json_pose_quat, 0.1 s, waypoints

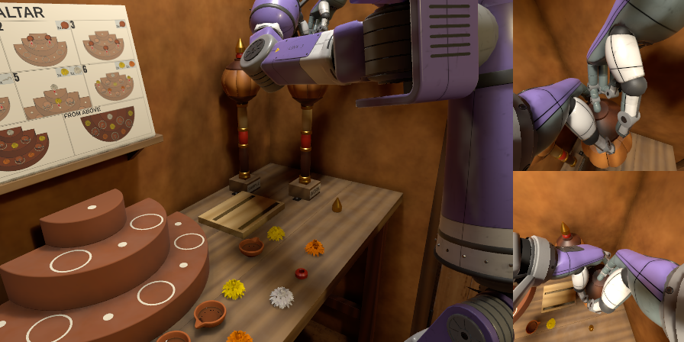R 591 14 512, -29 39 -87, 95 4 -30, 28, tips 15 17 124, 15 77 126, 6 43 75, -10 40 66. L 619 19 468, -9 -38 -92, -95 30 -4, 91, tips 15 6 124, 23 -102 126, 6 -98 125, -10 -43 56. Base. Camera -428 598 562, 87 -34 -37, -37 -93 -2
{"right": {"position": [0.591, 0.014, 0.512], "rotation": [0.249, -0.693, -0.676, -0.033], "gripper": 0.028, "thumb": [0.015, 0.017, 0.124], "index": [0.015, 0.077, 0.126], "middle": [0.006, 0.043, 0.075], "ring": [-0.010, 0.040, 0.066]}, "left": {"position": [0.619, 0.019, 0.468], "rotation": [0.150, 0.575, -0.793, 0.132], "gripper": 0.091, "thumb": [0.015, 0.006, 0.124], "index": [0.023, -0.102, 0.126], "middle": [0.006, -0.098, 0.125], "ring": [-0.010, -0.043, 0.056]}, "base": [0.000, 0.000, 0.000]}

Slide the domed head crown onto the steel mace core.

{"right": {"position": [0.591, 0.014, 0.520], "rotation": [0.266, -0.694, -0.669, -0.012], "gripper": 0.026, "index": [0.015, 0.074, 0.125], "middle": [0.006, 0.044, 0.074], "ring": [-0.010, 0.040, 0.067]}, "left": {"rotation": [0.151, 0.577, -0.791, 0.134], "gripper": 0.076, "thumb": [0.015, -0.009, 0.125], "index": [0.023, -0.096, 0.127], "middle": [0.006, -0.094, 0.126]}}
